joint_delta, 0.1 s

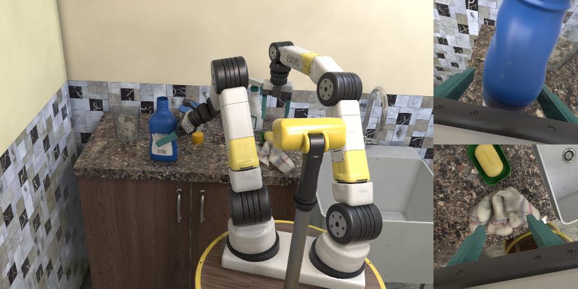R joints -36 34 -1 67 -7 85 36, 572 143 195, 0 0 -100, 0 -100 0, 75. L joints 19 17 -5 116 -80 59 -54, 457 563 102, -9 81 -58, 99 11 -1, 110. Camera -1008 35 947, 85 18 -49, 23 -97 4

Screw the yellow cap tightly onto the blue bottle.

R500500500501500500500500 L494475511491544511455500
